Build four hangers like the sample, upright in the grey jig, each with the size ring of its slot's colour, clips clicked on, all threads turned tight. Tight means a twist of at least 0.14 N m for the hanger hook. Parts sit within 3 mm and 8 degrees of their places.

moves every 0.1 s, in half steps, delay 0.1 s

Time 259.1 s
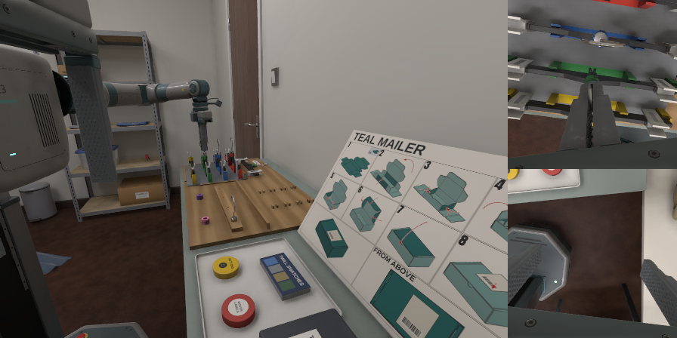C517 R459521297500600500506500400128e393430249 L442558521500600500548500412003e364494555

L498498498500610498500
L498498498500580498540
L498498498500546498540
L498498498500520500532
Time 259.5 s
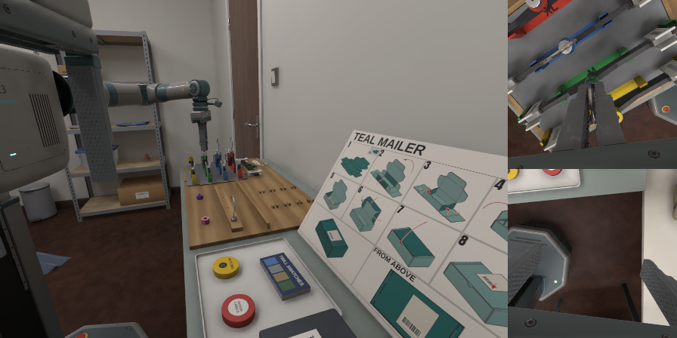C517 R459521297500600500506500400128e393430249 L442558520500600500483500401024e364494555

L498498498502506500500
L498498500500494500500
L498498500500458500500
L498498500500414500500
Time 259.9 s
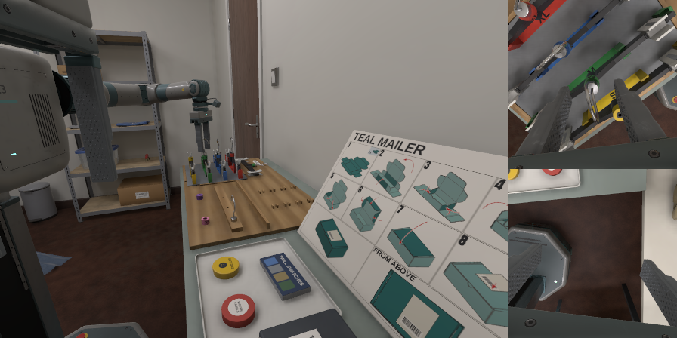C517 R459521297500600500506500400128e393430249 L442558520500600500475500403056e364494555

L498498498500382500500
L500498498500370500500
L500498498500366500500
L498498500500366500500
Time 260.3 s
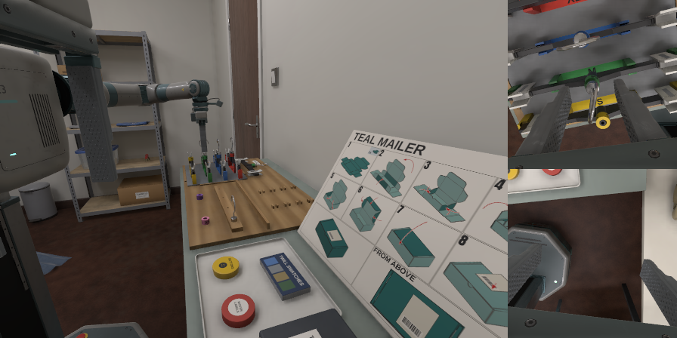C517 R459521297500600500506500400128e393430249 L442558521500600500530500405056e364494555

L498498500500366500500
L498498500500366500500
Re505500503 L498498498500366500500e500494500
L498498498500364500500
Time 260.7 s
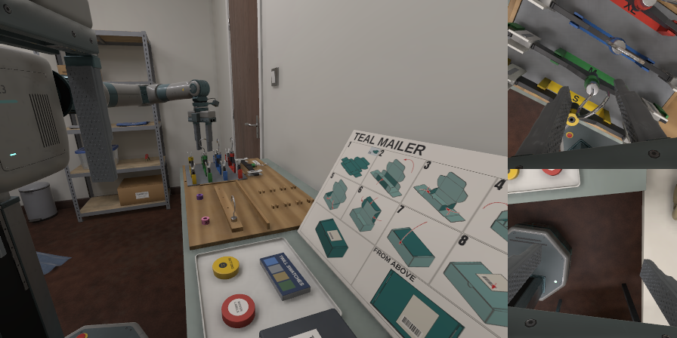C517 R459521297500600500506500400128e393430249 L442558521500600500588500453056e364495555

L498498498500364498500
L498498498500364498500
L498498498500366500500
L498498498500366500500
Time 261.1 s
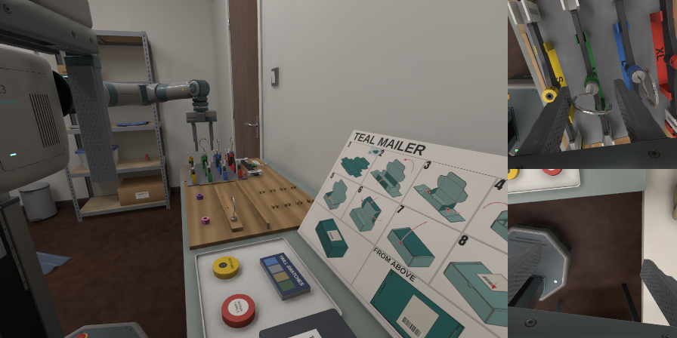C517 R459521297500600500506500400128e393430249 L442558521500600500596500529056e364494555

L498498498500366500500
L498498498500366500500
L498498498500366500500
L498498498500366498500
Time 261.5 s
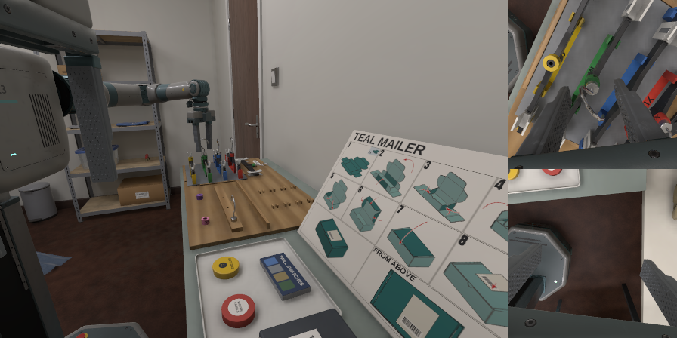C517 R459521297500600500506500400128e393430249 L442558521500600500548500588056e364494555

L498498498500366498500
L498498498500364500500
L498498498500364500500
Re504500501 L500498498500366500500e504494499
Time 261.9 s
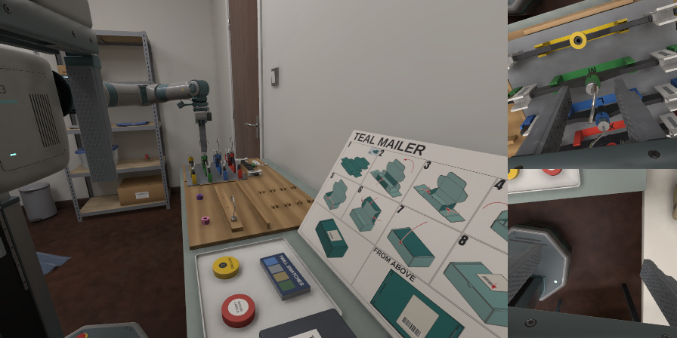C517 R459521297500600500506500400128e393430249 L442558520500600500473500596056e364494555

L500498498500366500500
L500498498500366500500
L498498498500364500500
L498498498500366500500
